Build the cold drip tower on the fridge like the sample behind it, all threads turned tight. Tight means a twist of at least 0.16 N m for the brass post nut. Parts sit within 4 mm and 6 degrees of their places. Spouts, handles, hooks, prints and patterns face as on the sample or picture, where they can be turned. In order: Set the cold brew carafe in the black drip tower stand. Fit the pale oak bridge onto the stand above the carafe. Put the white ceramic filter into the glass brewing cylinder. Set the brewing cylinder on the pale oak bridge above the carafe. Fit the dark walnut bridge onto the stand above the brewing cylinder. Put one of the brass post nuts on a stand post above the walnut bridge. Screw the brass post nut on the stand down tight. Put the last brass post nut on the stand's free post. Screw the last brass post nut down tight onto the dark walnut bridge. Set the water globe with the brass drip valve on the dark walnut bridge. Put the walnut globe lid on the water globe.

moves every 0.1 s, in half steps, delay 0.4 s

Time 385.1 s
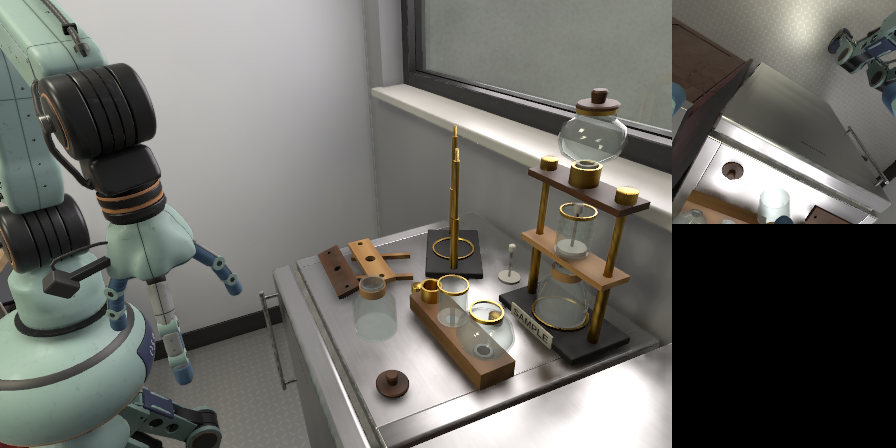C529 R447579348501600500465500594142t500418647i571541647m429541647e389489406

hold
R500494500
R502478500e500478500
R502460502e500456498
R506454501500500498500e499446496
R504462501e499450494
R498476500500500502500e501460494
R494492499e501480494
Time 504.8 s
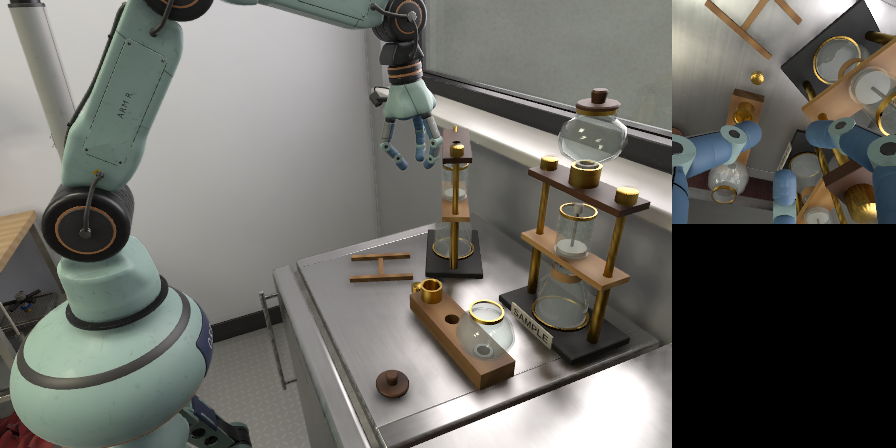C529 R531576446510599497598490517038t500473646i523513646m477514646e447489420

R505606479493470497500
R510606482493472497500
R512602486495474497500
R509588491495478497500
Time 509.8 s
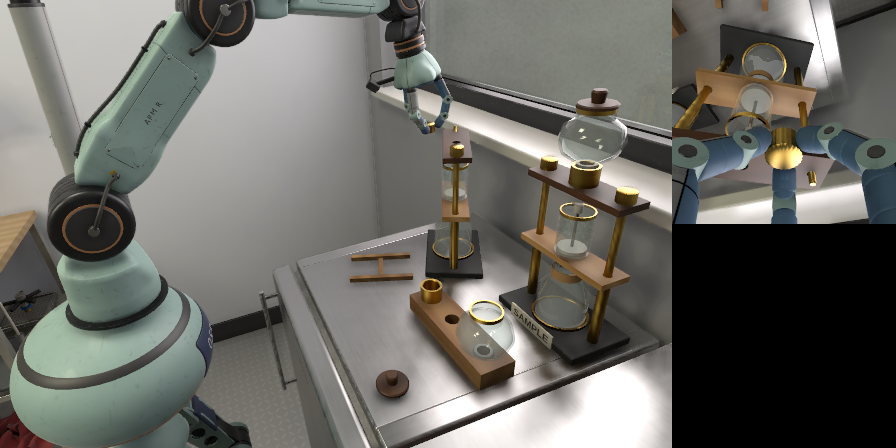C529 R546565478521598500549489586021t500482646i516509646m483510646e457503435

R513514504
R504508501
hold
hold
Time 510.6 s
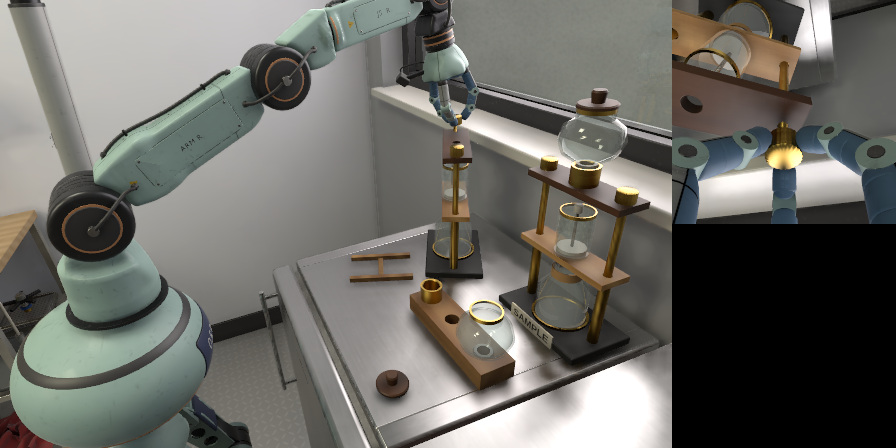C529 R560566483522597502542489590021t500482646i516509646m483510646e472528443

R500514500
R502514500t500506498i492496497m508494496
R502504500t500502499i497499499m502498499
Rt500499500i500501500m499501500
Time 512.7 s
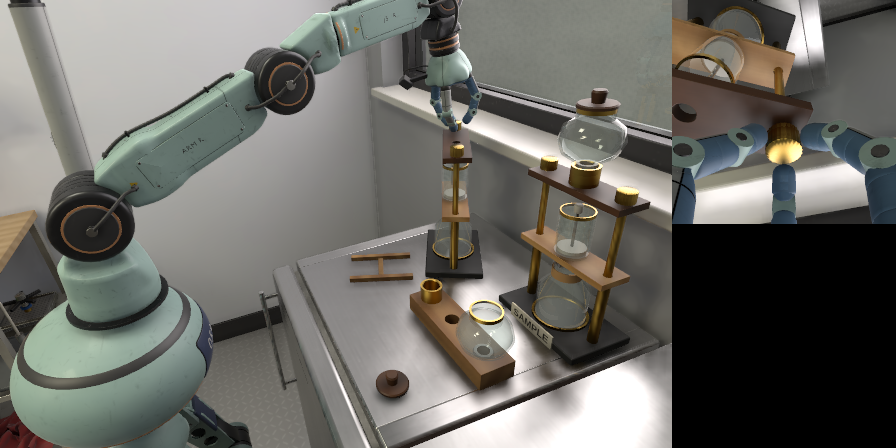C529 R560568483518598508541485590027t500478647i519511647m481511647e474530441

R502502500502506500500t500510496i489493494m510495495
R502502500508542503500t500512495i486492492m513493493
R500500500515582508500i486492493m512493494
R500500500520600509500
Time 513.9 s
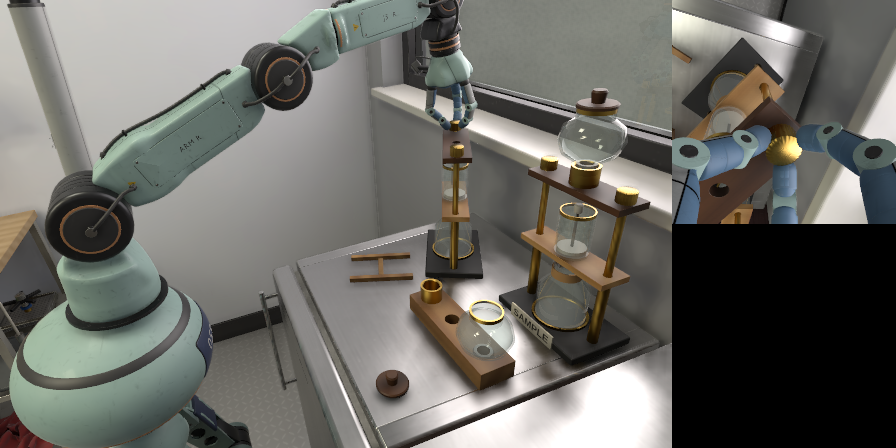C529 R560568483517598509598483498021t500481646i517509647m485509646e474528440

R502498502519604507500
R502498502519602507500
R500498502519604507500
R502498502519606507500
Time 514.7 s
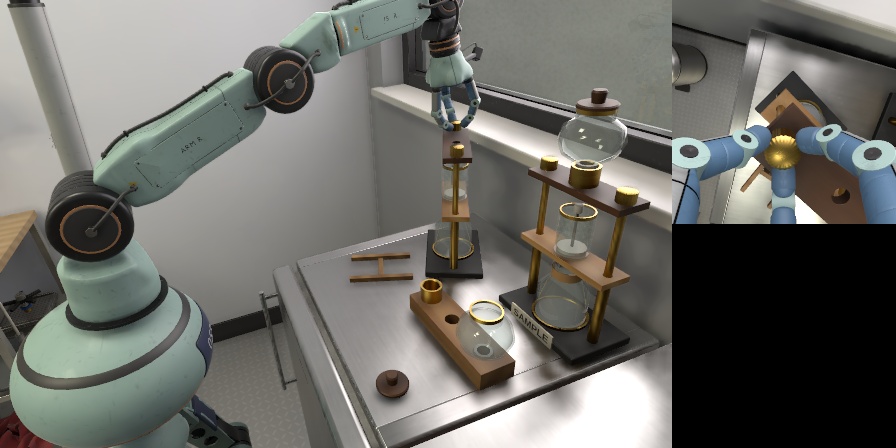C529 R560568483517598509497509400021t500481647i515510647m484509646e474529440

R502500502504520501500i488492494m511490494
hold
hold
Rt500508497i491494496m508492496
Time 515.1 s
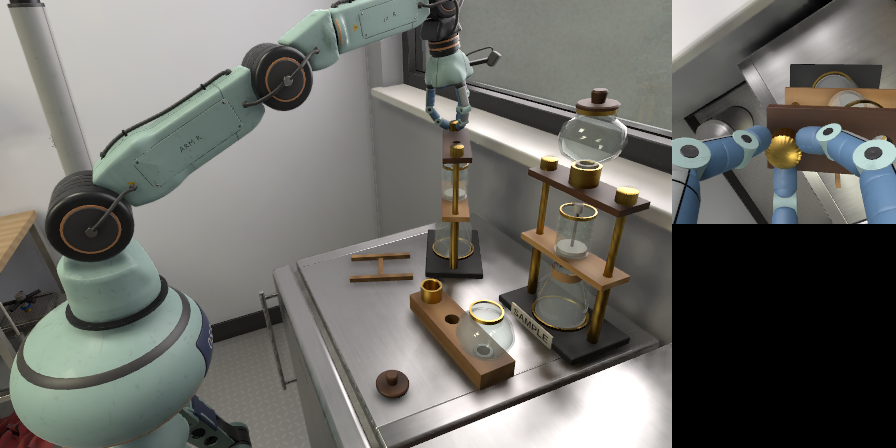C529 R560568483517598509428519433021t500481647i515509646m484510646e474529440

R500500500t500503499i497498499m503497499
Rt500499500i501500500m499501500
R500500500498492498500t500497500i503502500m497502500
R500498500491454495500t500495500i504502500m496503500
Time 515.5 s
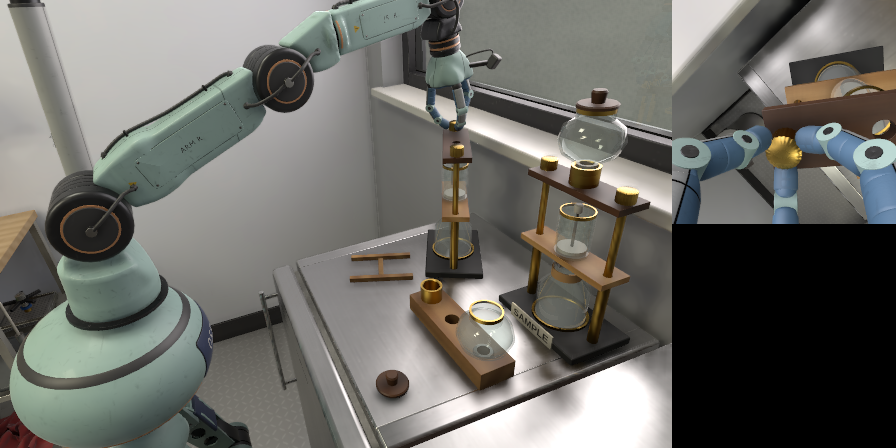C529 R560568483517598509422519440021t500481647i516509646m484511647e474529440

R500496500485414494500t500494500i506503500m494503500
R502496498483398492500m496501500
R502500500480394491500i503502500
R500496500480394491500t500500499
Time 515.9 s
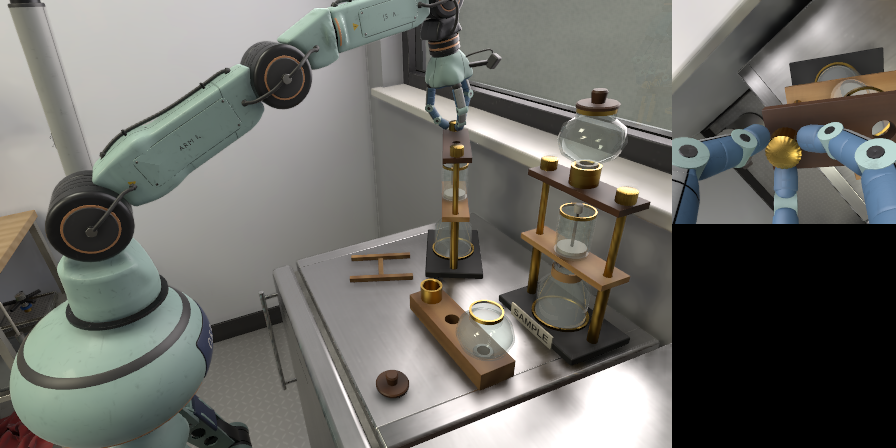C529 R560568483518598509427519434026t500479647i518510646m482512647e473527440

R500498500480392491500
R502498500480392491500
R502498500480394491500
R500500500481394493500
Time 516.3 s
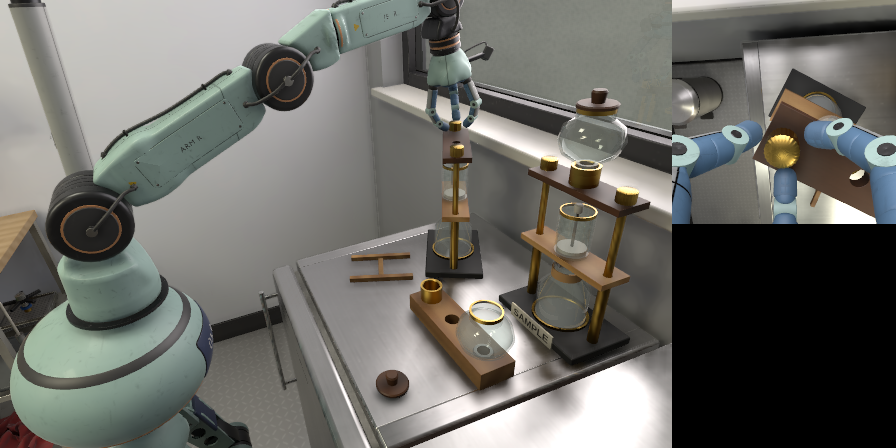C529 R560567483518598509485512402036t500474647i522513647m478514647e474528440

R500500500481394493500
R500502500480394491500
R500500500480392491500
R498498500480392491500
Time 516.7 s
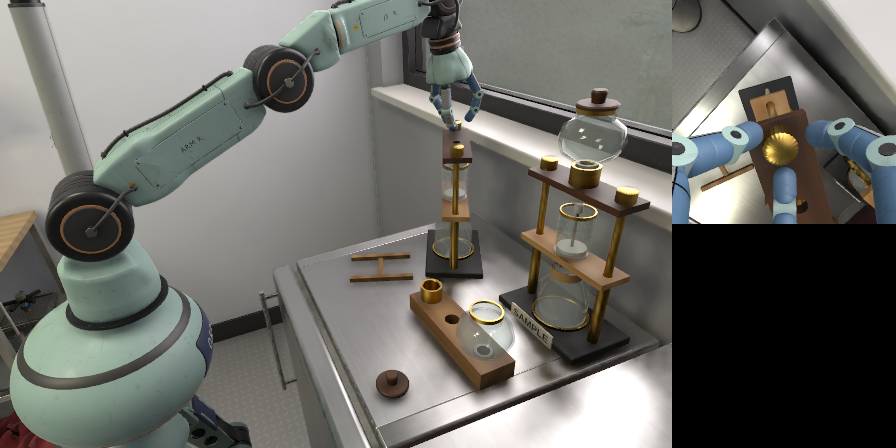C529 R560567483518598509562496422036t500474646i523513647m478513647e474529440

R500502502481394493500
R500500502480392491500
R500502502480394491500
R498496500480392491500
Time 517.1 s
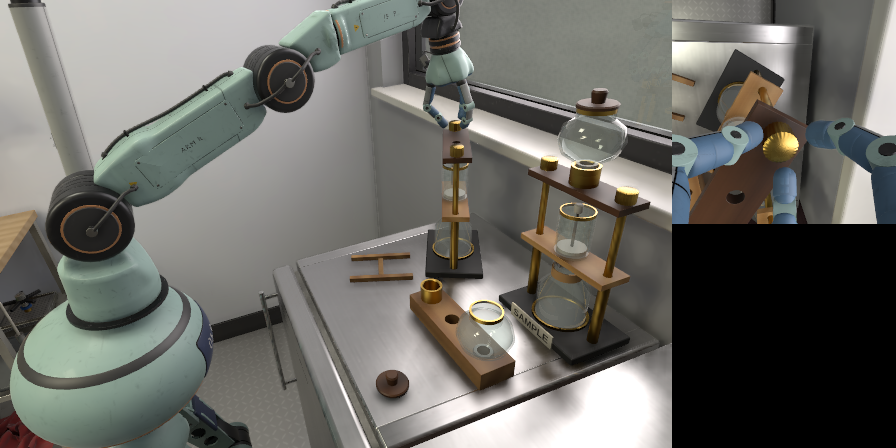C529 R560567483518598509598483493036t500474646i523513647m478513647e474530440

R500502500480392491500
R500502500480394491500
R498500500479392491500
R498500500480394491500
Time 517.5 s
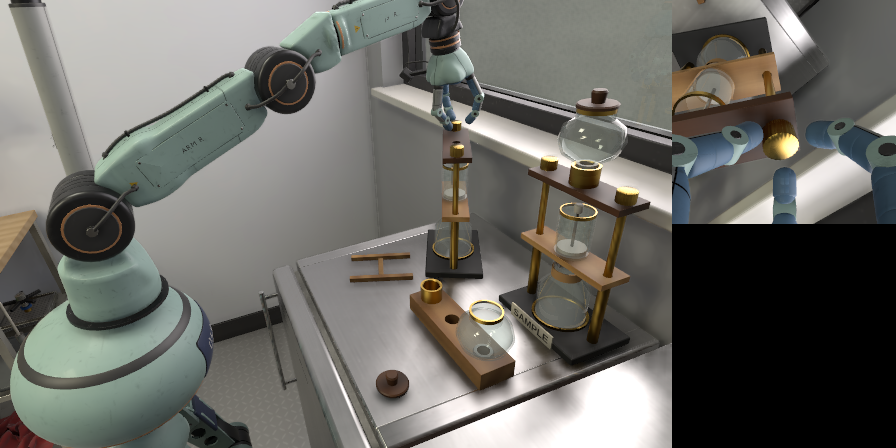C529 R560567483518598510570480569036t500474646i523513647m478513647e474530440

R500500500480392491500
R500500498480394491500
R500502500480392491500
R500502500480394491500
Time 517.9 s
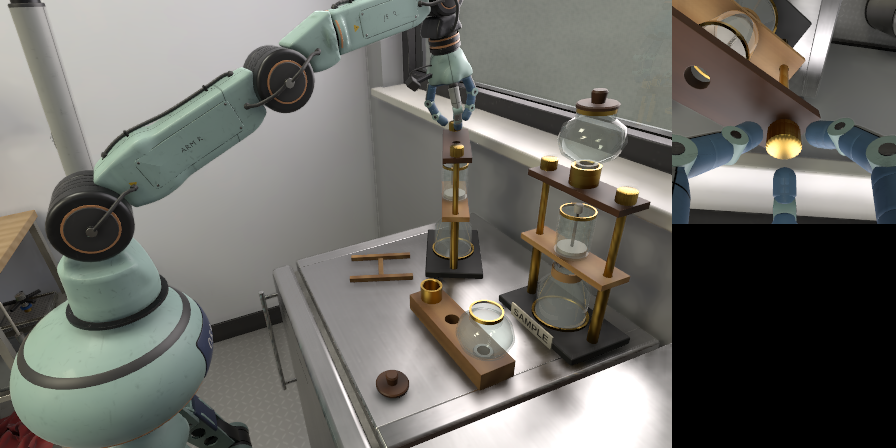C529 R560567483518598509496491600036t500474646i523513647m478513647e474530440

R500504500480392491500t500504500i496498500m505497499
R500502500480394491500
R500502498480400491500t500504500i496497500m505497500
R500502498489438495500t500504500i496497500m504497500
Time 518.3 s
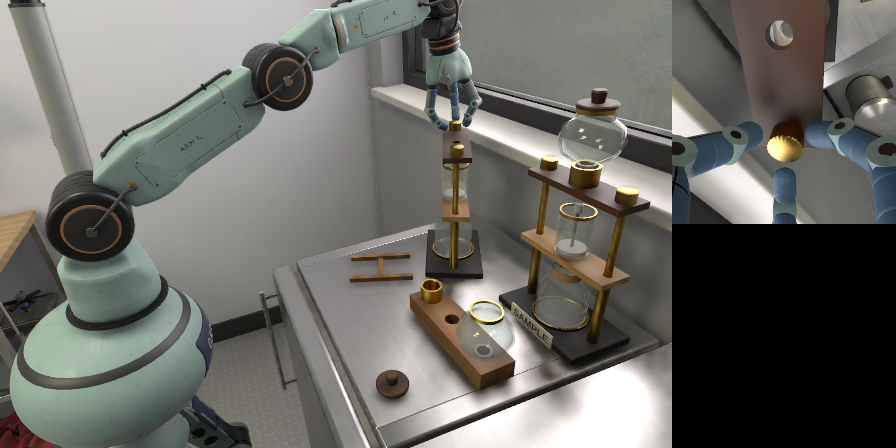C529 R560567483518598510424507565036t500474646i523513647m478513647e474528440

R500500500496478499500t500504500i496497500m504497500
R500502500t500504501i496498500m499500500
Rt500499500i499500499m502499499
Rt500503498i494497497m507496497
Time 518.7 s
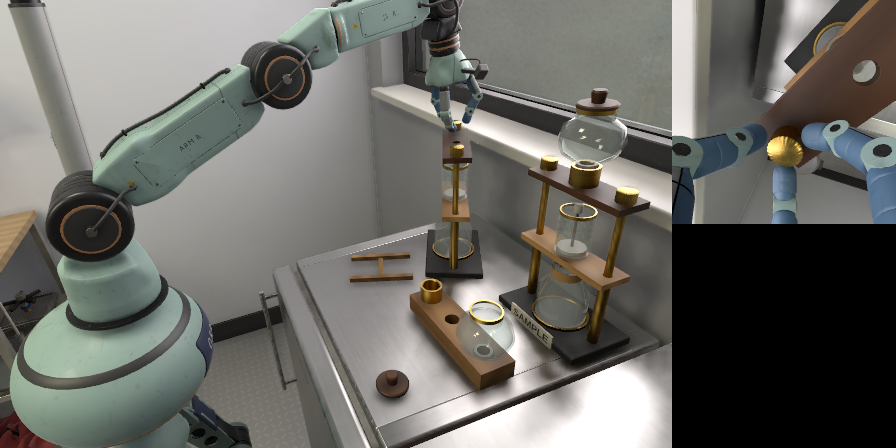C529 R560568483518598509402519490028t500478646i519511647m482511646e473527440

R500502500502508500500t500507496i491495495m511494495
R500500500508546503500
R500498500515586508500i492496497m509495496
R502500502520604509500i492496496m509494495
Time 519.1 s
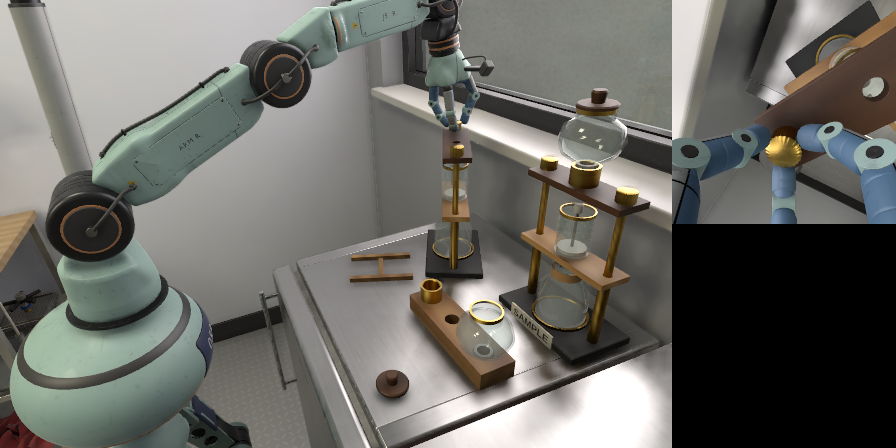C529 R560568483518598509404519480024t500480647i517510647m482510647e473527440

R502500502520608509500t500508497i491495496m510493495
R500500500520606509500i488494495m511492494
R500500500520608509500t500508496i488494494m512491493
R500500502520608509500
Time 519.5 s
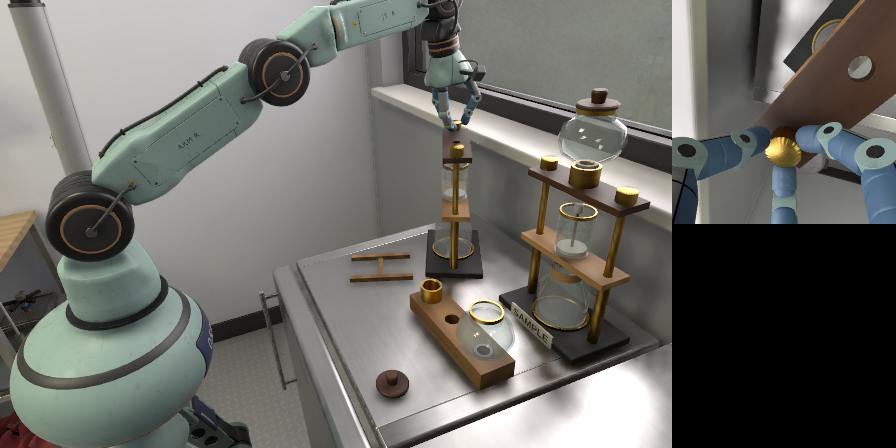C529 R560568483518598509402516514022t500481646i516509646m484510647e473527440

R502500502520606509500t500508497
R502500502521608509500i487495494
R502500502519606507500
R500500500519606507500
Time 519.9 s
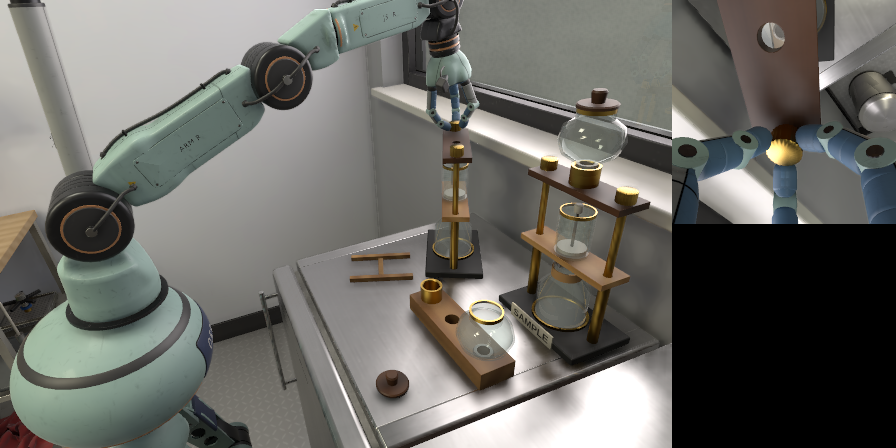C529 R560568483517598509444502583021t500482646i517508646m484510647e473528440

R502500502521608509500
R502500502521608509500i485497494m510491494
R502502500521608509500
R502500500521608509500
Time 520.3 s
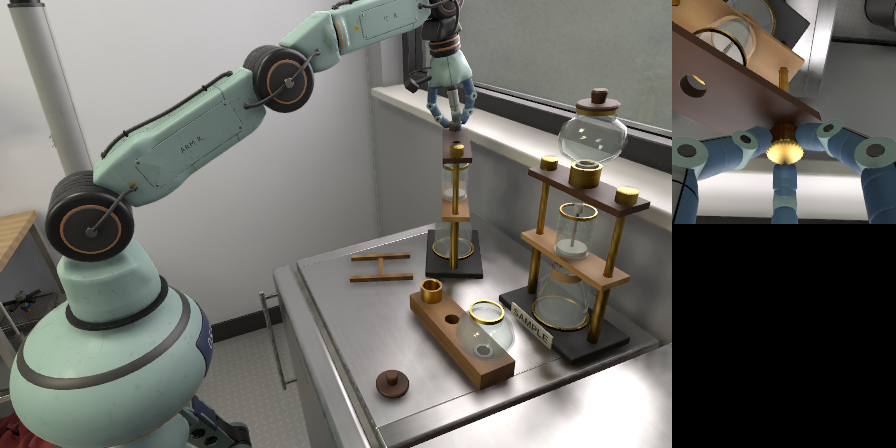C529 R560568483518598509521487597021t500482645i518508646m485510646e474529440

R502500500520608509500
R504502499520608509500
R502502500519608507500
R502502500519608507500i487494494m511493495
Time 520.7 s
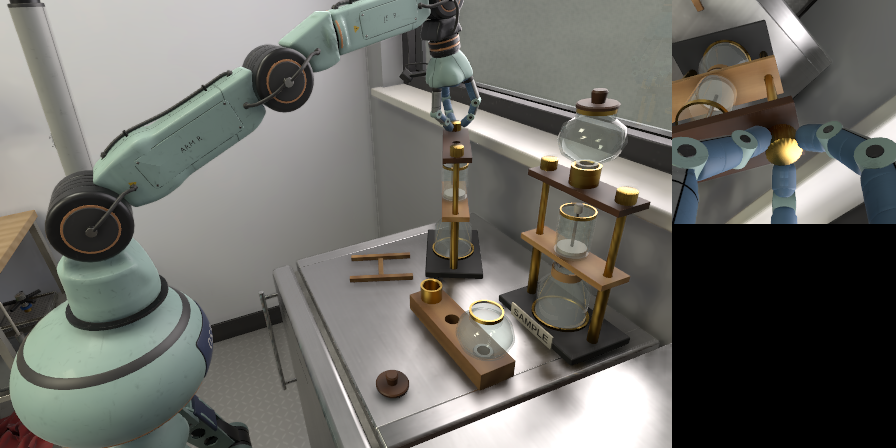C529 R560568483517598509586480548021t500481646i517509646m484509646e474528440

R502502500520608509500
R502502500521608509500
R502502500521608507500
R500500500519608507500
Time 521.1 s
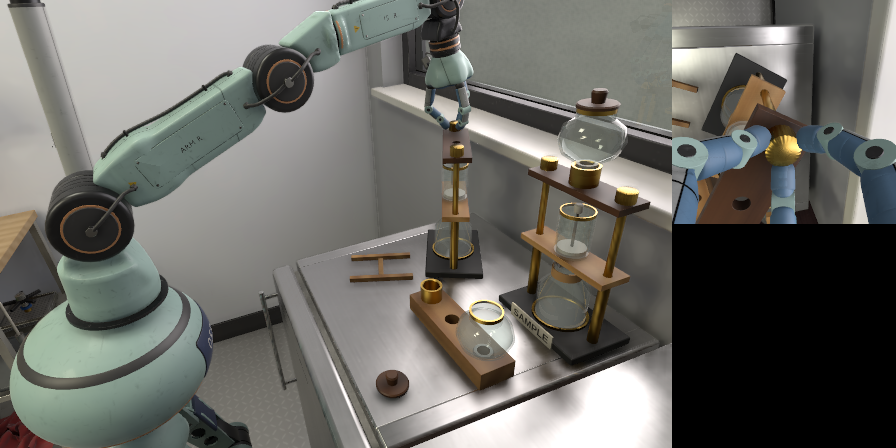C529 R560568483517598509593486467021t500481646i516510647m484508646e474528440

R500500500520606509500t500510495i489494494m511496495
R500500500520608509500
R500500500520608509500
R502500502520608509500
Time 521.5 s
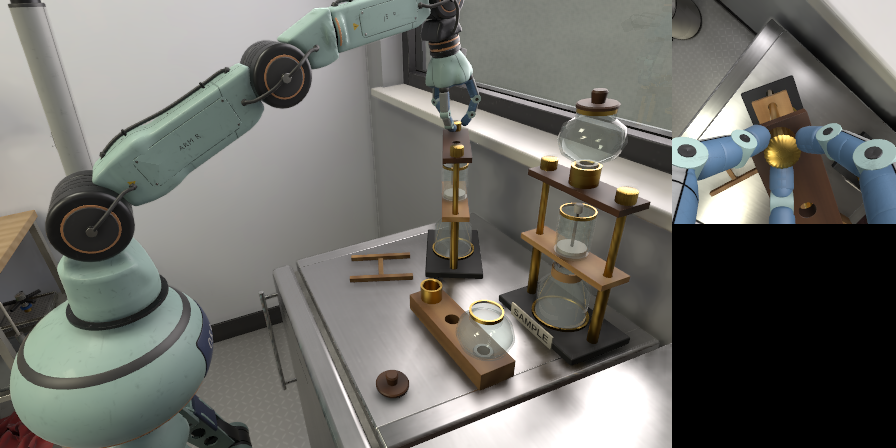C529 R560568483518598509539502408021t500480646i515509646m484507646e473526440

R502500500519598507500t500508497i492495496m508496497
R500500500513562504500t500502499i497498499m503498499
R500498500504522501500t500498500i501500500m500499500
Rt500497500i503502500m498501499
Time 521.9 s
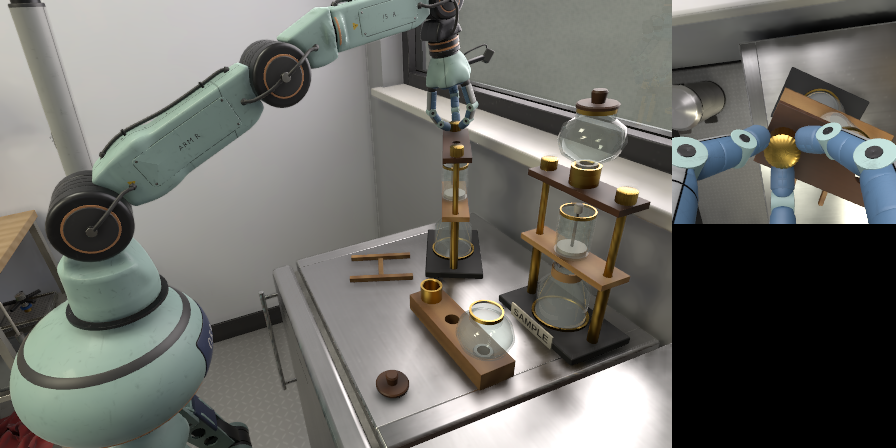C529 R560568483517598509451517415021t500480646i515509646m484508646e474528440

Rt500495500i504503500m496502499
Rt500495500i506503500m495503499
Rt500497500m495503500
Rm497502501
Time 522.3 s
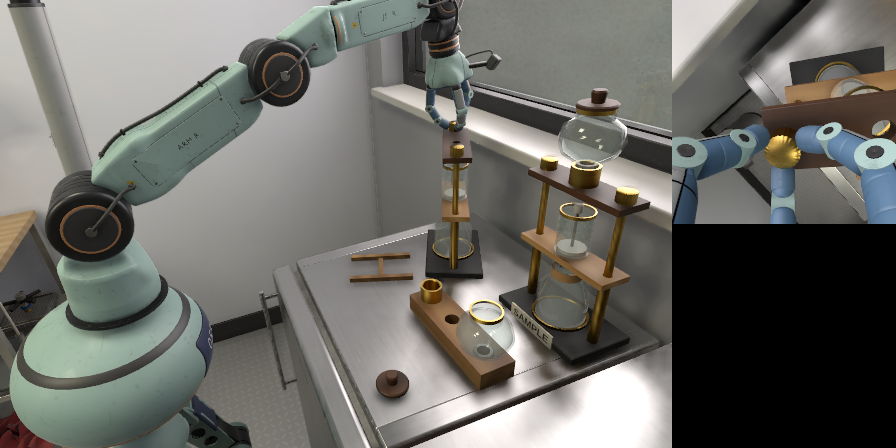C529 R560568483517598509422520440023t500479646i516509646m483509647e473526440

Ri501501501m499501501
hold
hold
R500498500491456495500
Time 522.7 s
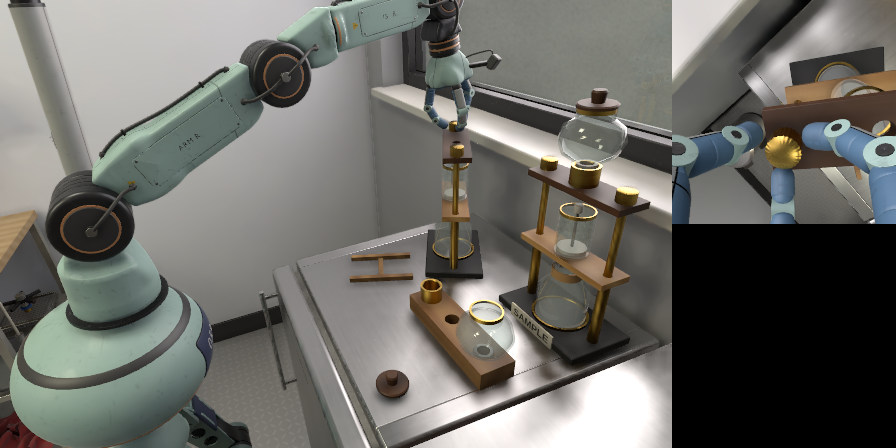C529 R560568483518598509422520440034t500474646i521512646m478512646e473527440

R500498500483410492500
R500496500480392491500
R502498500480392491500
R502498498480392491500
R500498500481394493500
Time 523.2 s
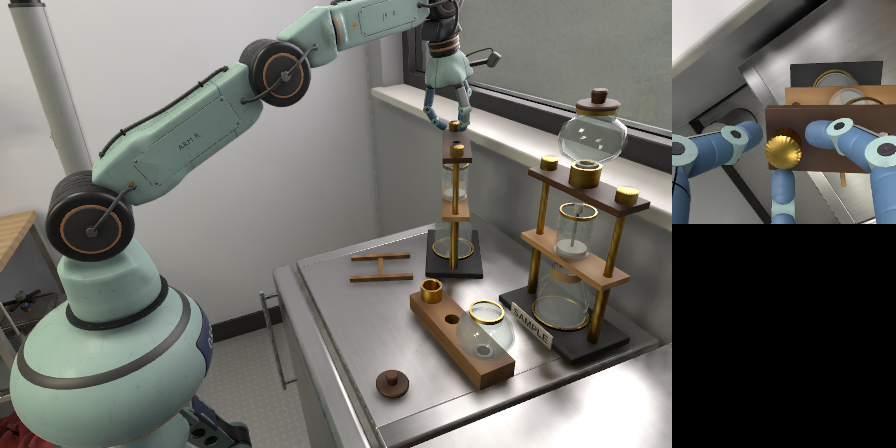C529 R560568483518598509439518423036t500474646i523513647m477513647e473526440

R500498500481394493500
R502502500480394491500
R500500500480392491500
R500498500480392491500
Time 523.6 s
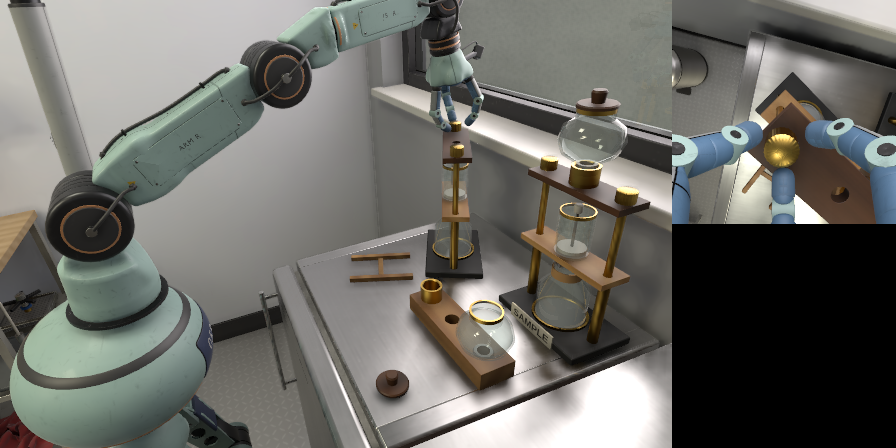C529 R560567483518598509516507402036t500474646i523513647m477513647e473527440

R500500502480392491500
R500500500480392491500
R500500500480394491500
R500500500480394491500
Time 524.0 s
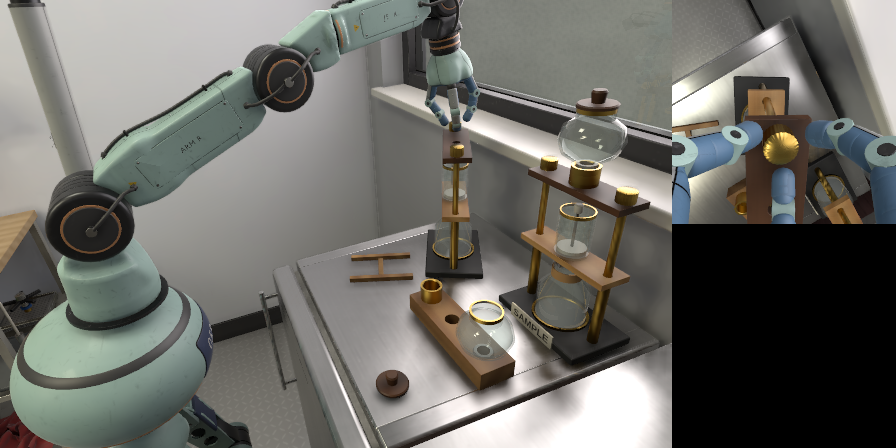C529 R560567483518598509583490444036t500474646i523513647m477513647e474529440

R500500502480392491500
R500500502480392491500
R500500500479392491500
R498500500479394491500
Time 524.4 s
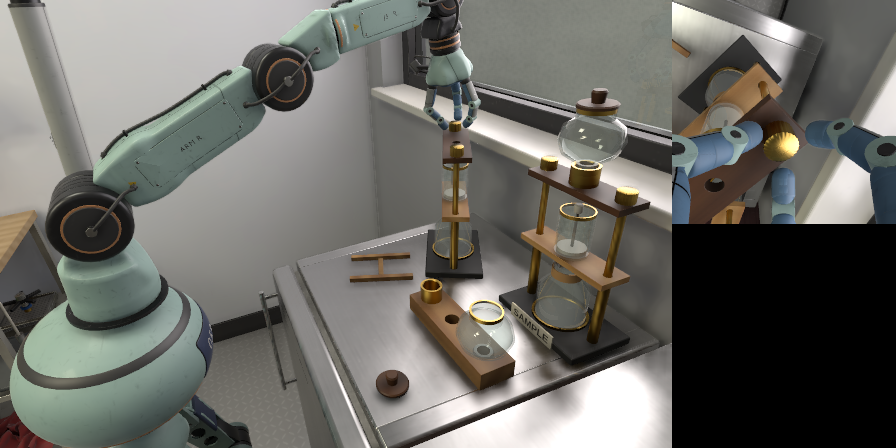C529 R560567483518598510595480523036t500474646i523513647m477513647e474528440

R498500500481394493500
R498500500481392493500
R500504500480392491500
R500502500480392491500
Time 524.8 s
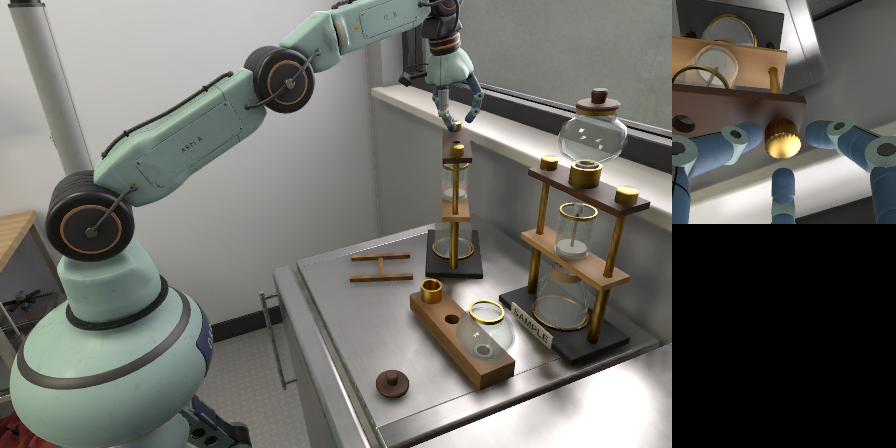C529 R560567483518598509545483588036t500474646i523513647m477513647e474529440

R498502500480394491500
R500504500480390491500t500505500i495497500m505498500
R500502498480394491500
R500502498482402490500i495497500m505498500
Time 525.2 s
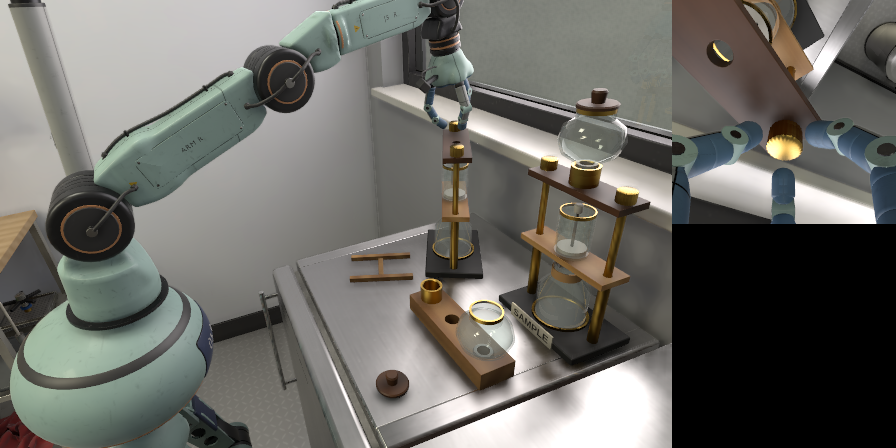C529 R560567483517598510466497594036t500474646i523513647m477513647e474529440

R500500500489438493500t500505500i495497499m505497499
Rt500505500i499499499m505497499
Rm501500500
R500502500500500500500t500502499i495497498m504498498
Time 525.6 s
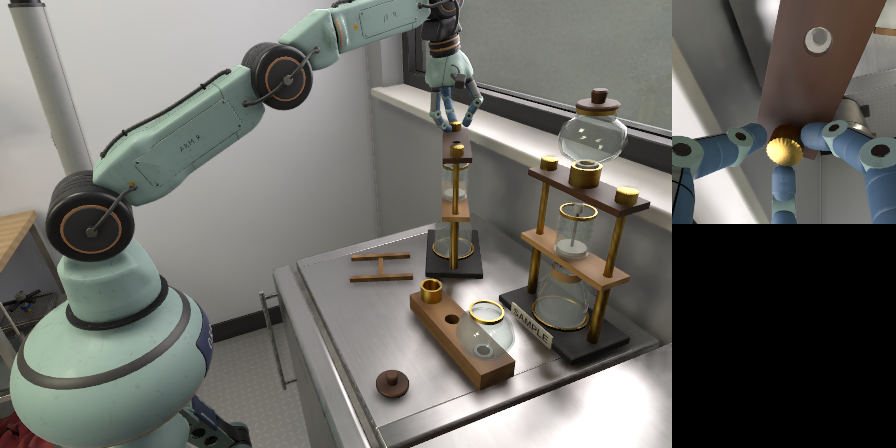C529 R560568483517598509409512539028t500478646i519511647m481511647e473528440

Rt500505497i489494496m508495496
R500500500500508502500t500506496i489494495m510494495
R500500502509546505500t500506497i490495496m509495496
R500500502515586506500
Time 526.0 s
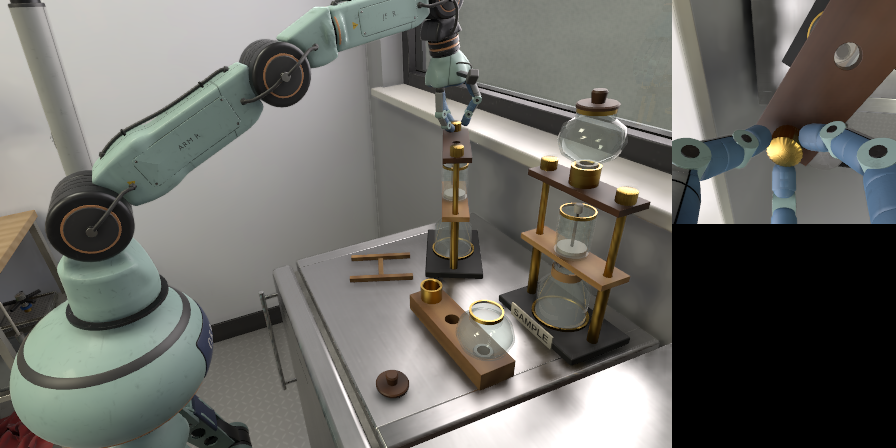C529 R560568483518598510404515522024t500481647i518511647m483510647e473526440

R500500500519604507500t500507497i489495495m510495495
R502500502520608509500t500508497i488494494m512494494
R502500502520608509500i487494494m512493494
R502500502520608509500
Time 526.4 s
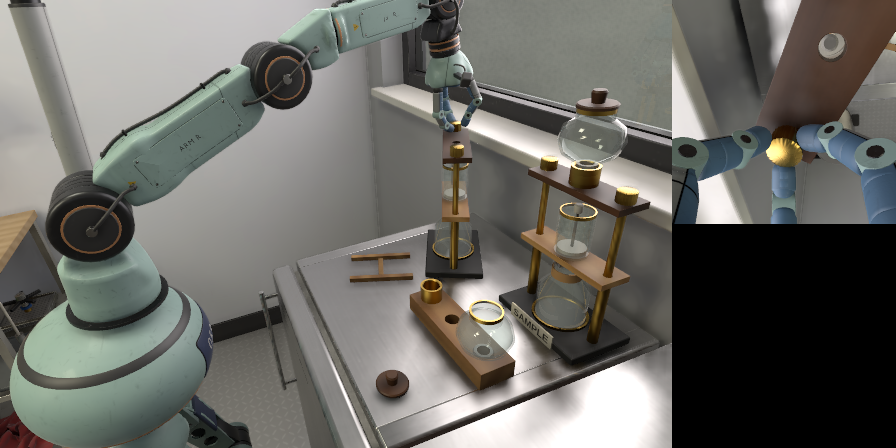C529 R560568483517598509411512544022t500481646i517509646m483510646e473527440

R500500502521608509500
R502500502521606507500i485495494
R502500500519606507500
R502500502520606509500
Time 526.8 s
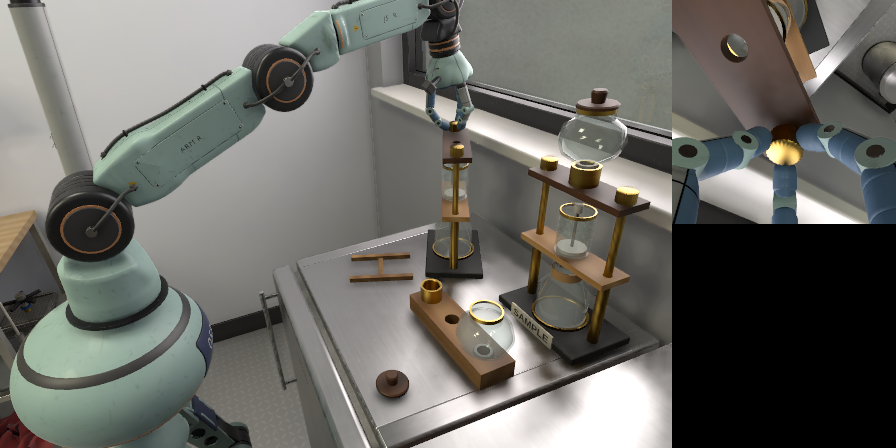C529 R560568483517598509472496596022t500482646i517509647m484510646e474529440

R502500502521608509500
R502500500521610509500
R502500500520608509500
R504500499520608509500
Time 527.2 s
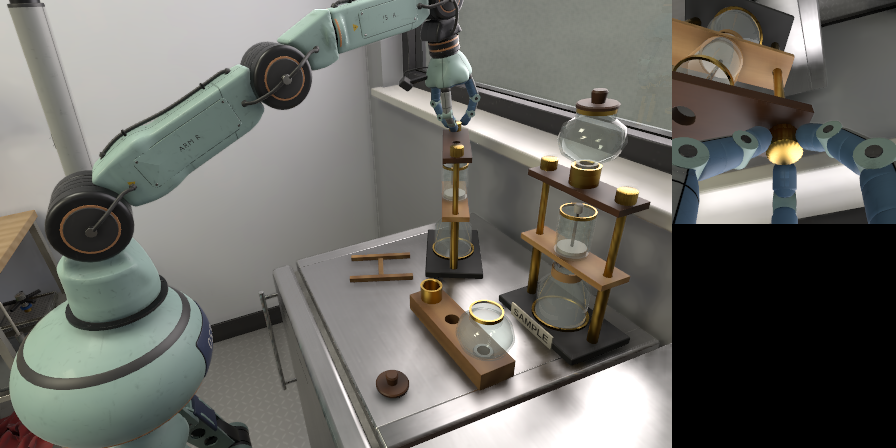C529 R560568483518598509550483585021t500481646i517508647m484510646e473528440

R502500500519608507500
R502500500519606507500
R502500500521606507500
R502500500521608509500t500510496i487495493m510493495
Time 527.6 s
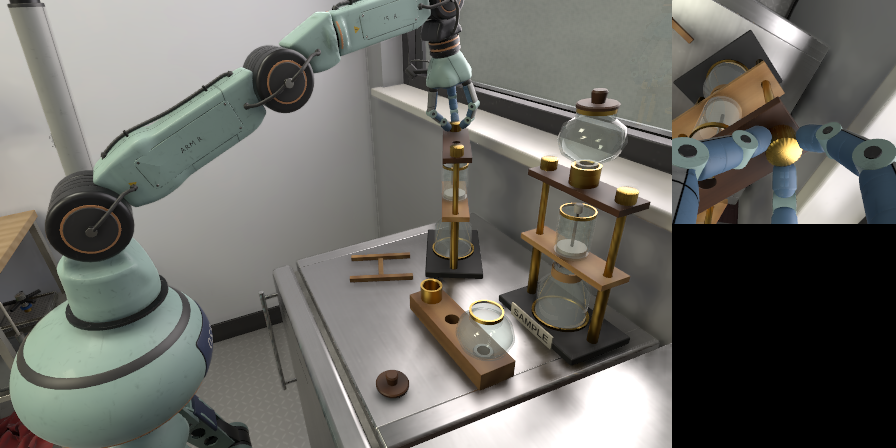C529 R560568483517598509597482518021t500481646i516509647m484509646e474529440

R500500498520608509500
R500500500520608509500
R500498500519606507500
R500498500519608507500i489493494
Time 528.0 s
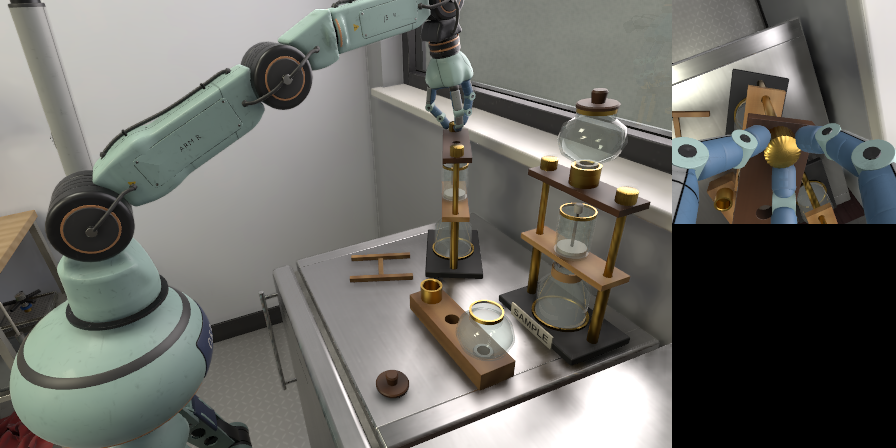C529 R560568483518598509580491440021t500480647i515509647m484509646e473528440

R500500500520608509500
R500500500521608509500
R500500500519606507500
R500500502519602507500t500508496i493495496m508495496
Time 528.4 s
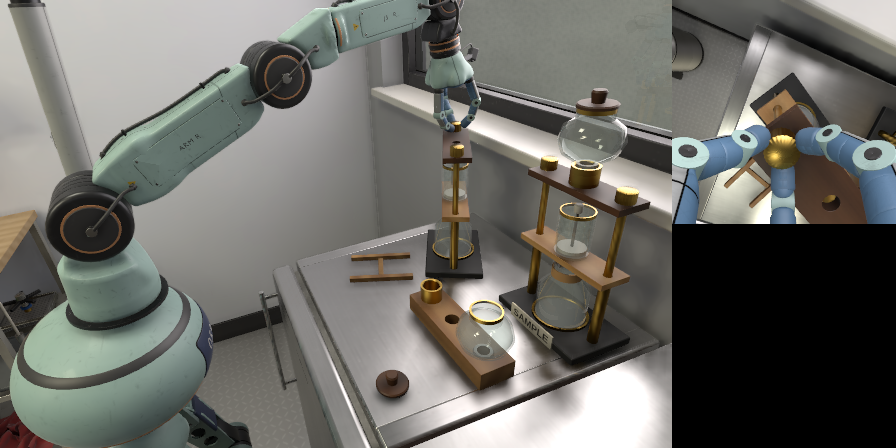C529 R560569483518598509511507401021t500480647i514510646m484508646e473527440

R500500502513564506500t500503499i498498499m503498499
Rt500499500i501501500m499500500
Rt500497500i502502500m497501500
R500498500t500495500i504503500m496502500
